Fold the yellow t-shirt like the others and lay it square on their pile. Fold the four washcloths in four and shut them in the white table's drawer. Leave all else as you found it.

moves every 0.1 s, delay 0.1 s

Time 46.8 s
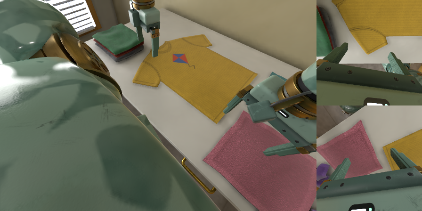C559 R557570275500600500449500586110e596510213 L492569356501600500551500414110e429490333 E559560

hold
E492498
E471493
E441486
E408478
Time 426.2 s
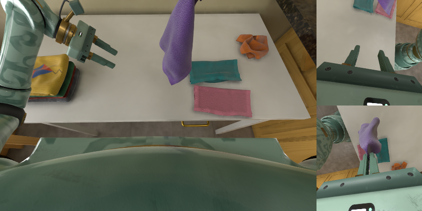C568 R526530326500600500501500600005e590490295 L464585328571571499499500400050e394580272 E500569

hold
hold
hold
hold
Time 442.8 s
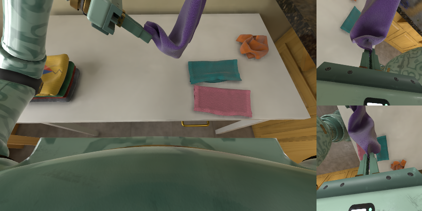C568 R532528326500600501501499600005e594490292 L496553318573568495518474405003e408564296 E500569

R503514499 L487482505505507516500
R504514499 L487482504505507516500
R504515499 L487482504505506516500
R504515499 L488481505505506516500
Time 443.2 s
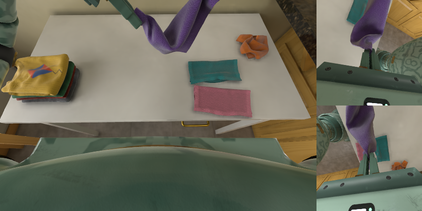C568 R534535326500600501501499600005e597494293 L490546320554584495514485402003e407545303 E500569

R503515499 L488481506505507516500
R503516500 L487481505505507516500
R504516500 L487482505504507515500
R504517499 L488481506505507516500
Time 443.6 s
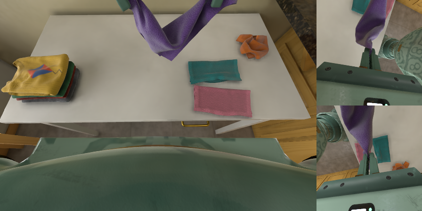C568 R535542326500600500501500600005e600498294 L484538323533594496507494400003e410526305 E500569

R503516499 L489481506505506515500
R503513499 L491484504504505512500
R502509499 L493489503503503509500
L496494501
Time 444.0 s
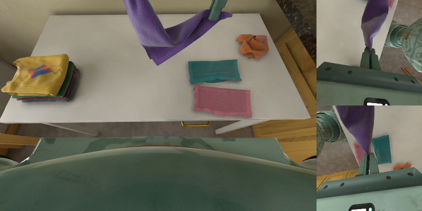C568 R536548326500600500501500600005e601501295 L480532325516599500500500400003e413513304 E500569

hold
L500500499500500500500
hold
hold
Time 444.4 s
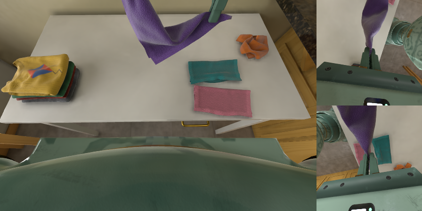C568 R537548326500600500501500600005e602501295 L480531325514599500500500400003e414512303 E500569

hold
hold
hold
L501499499
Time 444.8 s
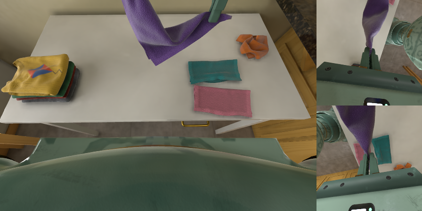C568 R537548326500600500501500600005e602501295 L480531325514599500500500400003e414512303 E500569

hold
hold
hold
hold
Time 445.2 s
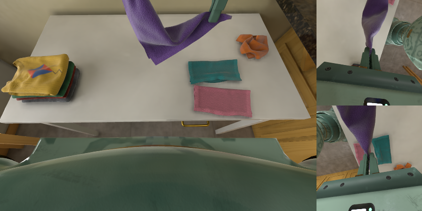C568 R536548326500600500501500600005e601501295 L480531325514599500500500400003e414512303 E500569

hold
R506496499500499501540
R512494499499499504540
R514497498499500510530
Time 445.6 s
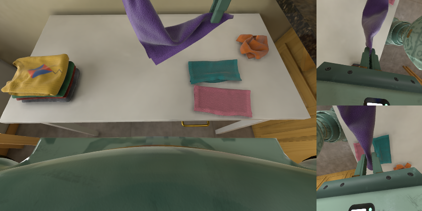C568 R539547326497600500500500600044e604501293 L480531325514599500500500400003e414512303 E500569

R512503498500500515500
R509508498500500517500
R507511498500500517500
R506512499500501517500
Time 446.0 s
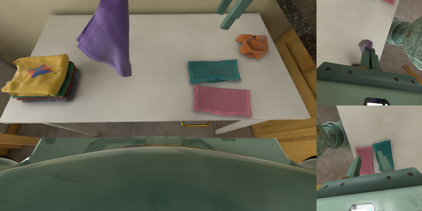C568 R543550325474597500500500600046e617512287 L480531325514599500500500400003e414512303 E500569

R504514499500501518500
R502515498500500518500
R501515498500500518500
R499515499500500518500
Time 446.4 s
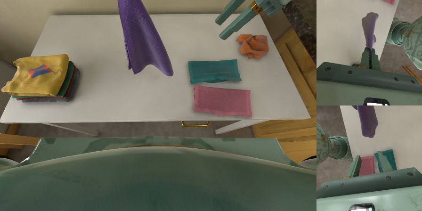C568 R544556325450586500501500600046e626524280 L480531325514599500500500400003e414512303 E500569

R496515498500500518500
R495516498500500517500
R495517498500500517500
R495518498500500518500
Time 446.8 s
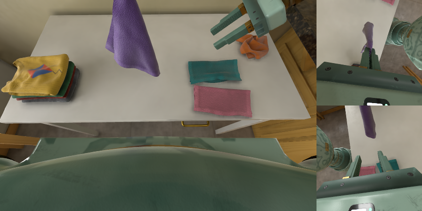C568 R543563325429571500500500600046e631534273 L480531325514599500500500400003e414512303 E500569

R494518498500500518500
R494519498500500518500
R493520498500500518500
R492522498500500518500
